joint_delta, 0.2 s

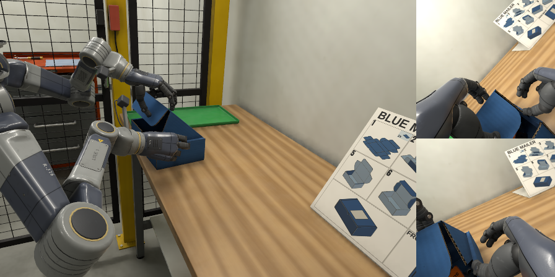R joints 61 58 -106 123 -11 -65 140, 517 -116 940, 64 59 -49, 72 -68 11, 33, tips 20 24 124, 23 72 125, 6 72 125, -9 40 66, -22 40 59. L joints 14 67 -59 108 29 -87 41, 506 -38 1024, 33 -11 -94, -83 44 -34, 59, tips 15 -10 124, 24 -83 125, 7 -84 125, -10 -40 66, -21 -39 60. Torso joints 511. Base. Camera 159 -851 1321, 50 77 -40, 85 -52 6

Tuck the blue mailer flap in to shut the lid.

R495497497493496496499505t485495500i500499500m500500500r500500500l500500499 L528454438540376564510499t500499500i500501500m500501500r500500500l500500499 B500500500
